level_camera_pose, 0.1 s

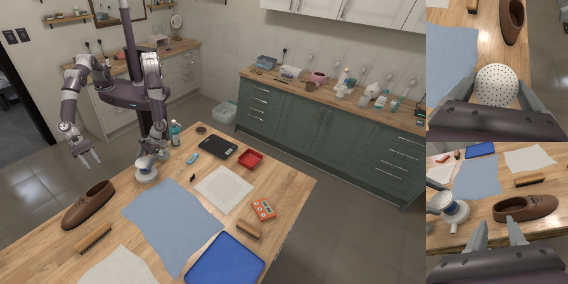R -568 810 761, 59 64 -49, -64 -1 -77, 42. L -341 848 820, -41 81 -43, -72 0 69, 86. Base. Camera 960, 2 65 76, 100 -3 0
R358702440559564451436499423042 L415712455459581457428500569086 B500500500

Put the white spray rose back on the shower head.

L415711455459581458428499569076
